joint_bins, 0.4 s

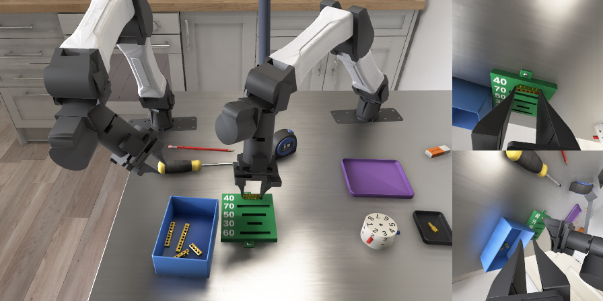R joints -9 25 79 85 51 -49, 390 -268 125, -2 65 -76, -59 61 53, 18. L joints 50 45 63 56 102 46, 379 -79 28, 33 -8 -94, 5 100 -6, 39. Camera 943 -164 595, -78 4 -62, 6 100 -1

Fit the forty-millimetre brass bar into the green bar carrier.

128 128 128 128 128 128 61 128 125 134 123 128 125 98
